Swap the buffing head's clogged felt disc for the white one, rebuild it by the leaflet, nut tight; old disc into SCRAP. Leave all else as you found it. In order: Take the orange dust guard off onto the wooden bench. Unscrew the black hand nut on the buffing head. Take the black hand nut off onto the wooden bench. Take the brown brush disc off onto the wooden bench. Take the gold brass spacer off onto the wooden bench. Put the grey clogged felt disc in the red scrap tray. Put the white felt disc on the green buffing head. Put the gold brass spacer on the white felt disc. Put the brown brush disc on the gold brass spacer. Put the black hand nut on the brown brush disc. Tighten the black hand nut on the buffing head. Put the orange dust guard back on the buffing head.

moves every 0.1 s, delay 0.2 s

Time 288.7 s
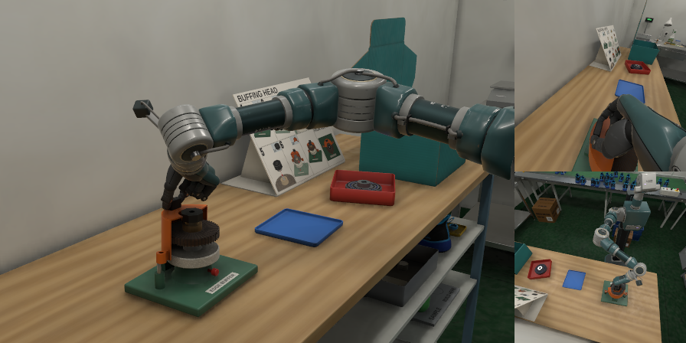C517 R461595510458587526551499586014t515528624i514569625m507545563r490543555l478542551e544546507

R501499498
R501496498
R501493498
R500491498
R501492499t501520494
R501495499
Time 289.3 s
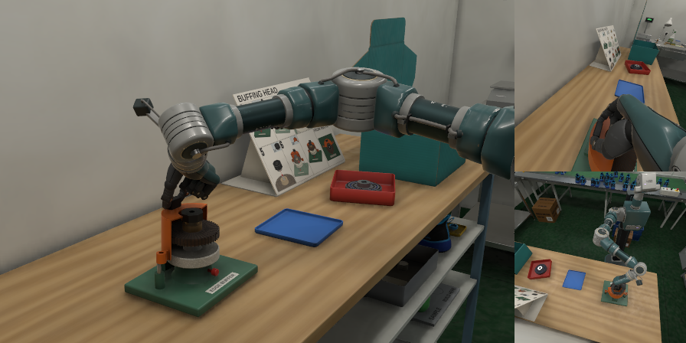C517 R461594510458587525551499586015t514526624i515567625m507545563r490543555l478542551e545545507

hold
hold
hold
Rt503521494i504478492
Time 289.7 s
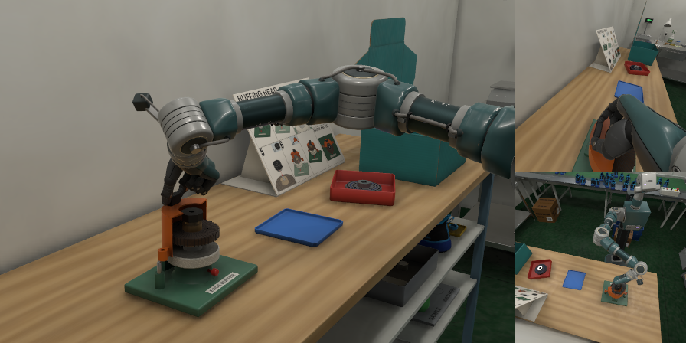C517 R461592510458587526551499586015t513526624i515567625m507545563r490543555l478542551e545544506

R502499499
hold
hold
hold
